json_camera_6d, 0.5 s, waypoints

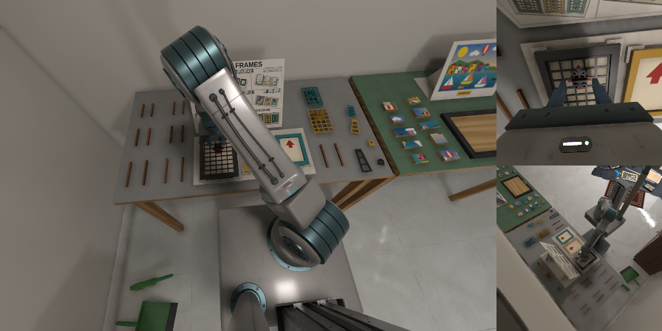R -138 -99 898, 1 46 89, 99 -9 4, 49. Base. Head -6 62. Camera 797, 0 -47 -88
{"arm": {"position": [-0.138, -0.099, 0.898], "rotation": [-0.102, -0.883, 0.458, 0.995, -0.094, 0.040], "gripper": 0.049}, "base": [0.000, 0.000, 0.000], "head": [-0.103, 1.083]}

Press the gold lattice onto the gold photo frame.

{"arm": {"position": [-0.138, -0.111, 0.876], "rotation": [-0.101, -0.883, 0.459, 0.995, -0.094, 0.039], "gripper": 0.049}, "base": [0.000, 0.000, 0.000], "head": [-0.104, 1.083]}
